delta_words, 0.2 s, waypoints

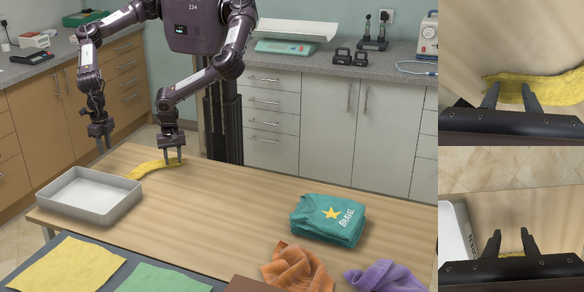R -505 891 1678, 0 100 0, 44 0 90, 36. L -238 965 1684, 0 100 0, -97 -1 -22, 40. Base. Camera 985, -2 47 88, 100 5 0

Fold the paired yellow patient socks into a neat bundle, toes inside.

R right 0 L left 1 down 3 tipaway 0 B500500500
